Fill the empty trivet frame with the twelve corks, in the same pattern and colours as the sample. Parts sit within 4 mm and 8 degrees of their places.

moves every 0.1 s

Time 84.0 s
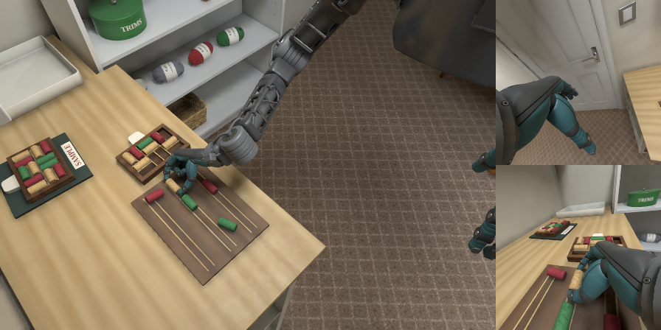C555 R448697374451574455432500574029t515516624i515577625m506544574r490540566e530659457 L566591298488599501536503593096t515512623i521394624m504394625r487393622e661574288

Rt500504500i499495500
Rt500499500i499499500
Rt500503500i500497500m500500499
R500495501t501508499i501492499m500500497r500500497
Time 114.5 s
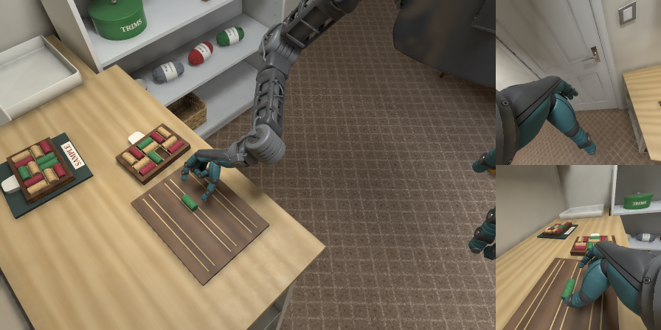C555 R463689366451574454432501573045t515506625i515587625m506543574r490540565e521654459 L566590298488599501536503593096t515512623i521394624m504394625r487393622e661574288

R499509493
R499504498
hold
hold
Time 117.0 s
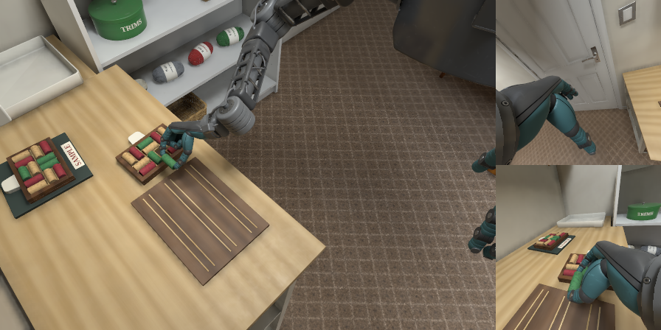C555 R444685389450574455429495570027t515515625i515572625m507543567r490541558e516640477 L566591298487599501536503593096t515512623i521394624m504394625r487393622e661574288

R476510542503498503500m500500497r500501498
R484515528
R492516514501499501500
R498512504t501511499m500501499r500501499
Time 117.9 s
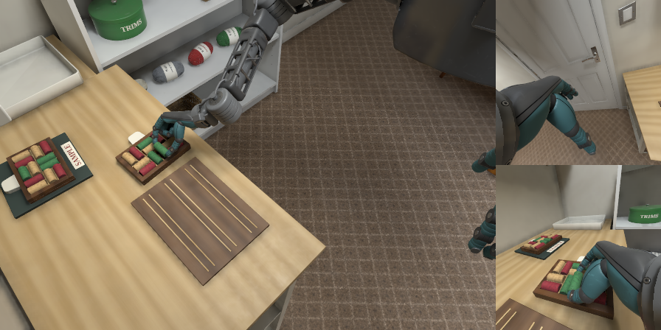C555 R437691402449574456427490568028t515515624i515572625m507544563r490543555e518635484 L566591298488599501536503593096t515512623i521394624m504394625r487393622e661574288

R498503502
R499504502
R500505501
R500505500
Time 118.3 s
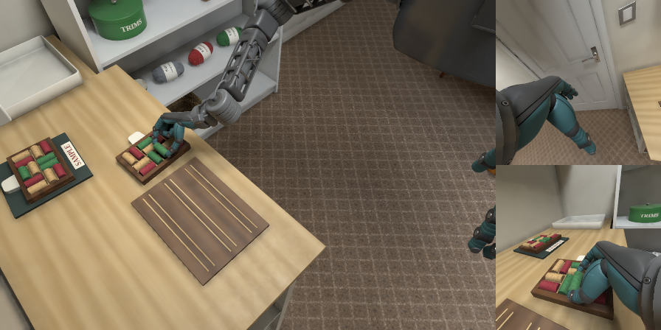C555 R436693402449574456427490568028t515515624i515572625m507544563r490543555e519636484 L566591298488599501536503593096t515512623i521394624m504394625r487393622e661574288

R500504500
hold
hold
hold
Rt500505499i501494499
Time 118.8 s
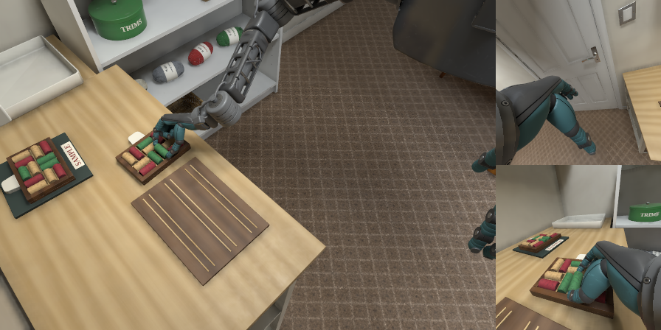C555 R436694402449574456427490568028t515515624i515572625m507544563r490543555e519636483 L566591298488599501536503593096t515512623i521394624m504394625r487393622e661574288

R500499500t499500500i500499500
Rt500498500i500502500
Rt500496500i500505500
Rt501495500i500509500m500499503r500499503
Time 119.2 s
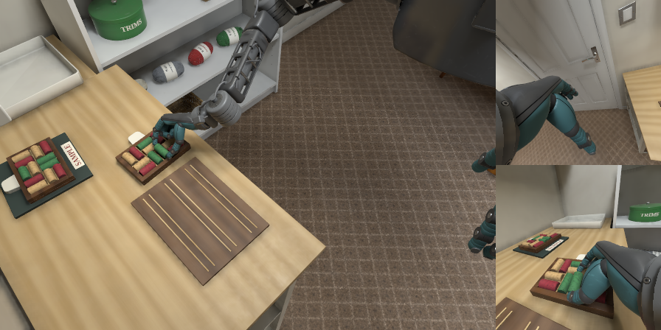C555 R436694402449574456427490568032t515513624i515574625m507544563r490543555e519636484 L566591298488599501536503593096t515512623i521394624m504394625r487393622e661574288

Rt500497500m500500506r500498506
Rt500501500i500504500m500500506r500498508
Rm500500506
R500494501t500502500m500500505r500500504e497495502
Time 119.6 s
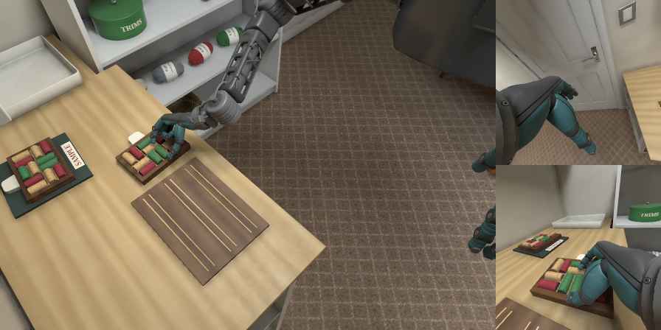C555 R436694402449574456427490568037t515511624i515581625m507544570r490540563e519636484 L566591298488599501536503593096t515512623i521394624m504394625r487393622e661574288

R500484501e496491505
R500473509500501499500m500500502r500500502e498484513
R501465522
R502463535
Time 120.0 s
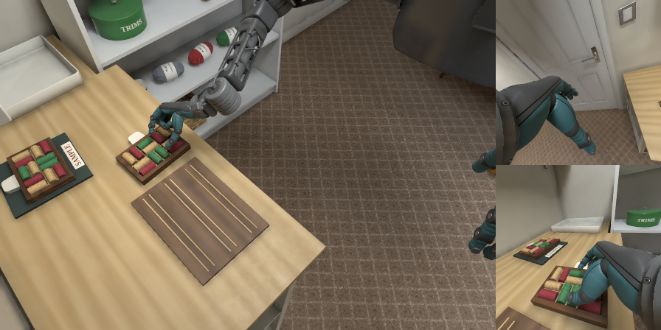C555 R437683407449574456428491569036t515512624i515581625m507544574r490541566e519630489 L566591298487599501536503593096t515512623i521394624m504394625r487393622e661574288

R504468543e534486533
R505473546e550502527
R504478548e559514519
R503483542e553515512
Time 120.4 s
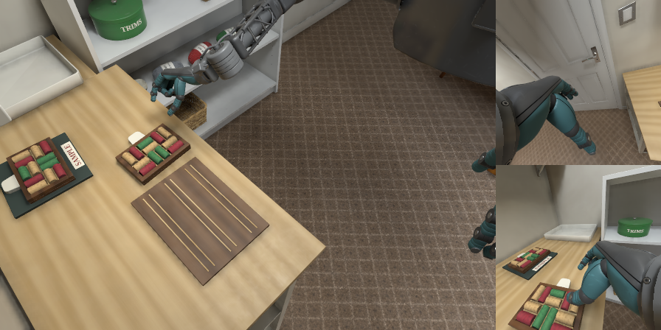C555 R439671426450575456428491568036t515512624i515581625m507544574r490541566e538629500 L566591298487599501536503593096t515512623i521394624m504394625r487393622e661574288

R503488531e539513504
R501493518e524509501
R500497507
hold
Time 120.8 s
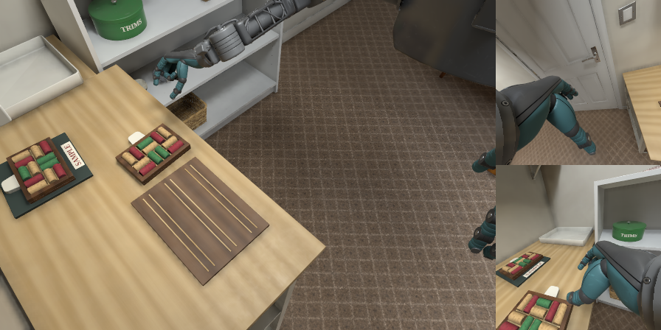C555 R440668435450574456427491568036t515512624i515581625m507544574r490541566e549632501 L566591298488599501536503593096t515512623i521394624m504394625r487393622e661574288

hold
hold
hold
hold
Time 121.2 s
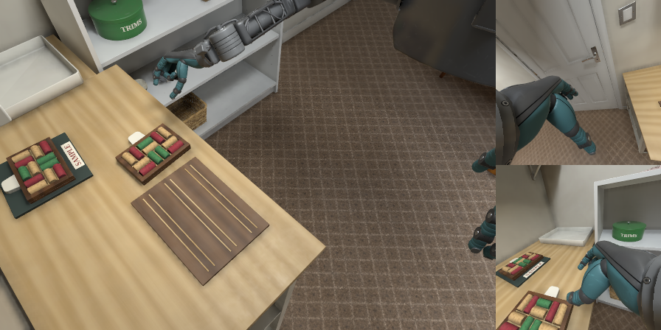C555 R440668435449574456428491568036t515512624i515581625m507544574r490541566e549632501 L566591298488599501536503593096t515512623i521394624m504394625r487393622e661574288

hold
hold
hold
hold
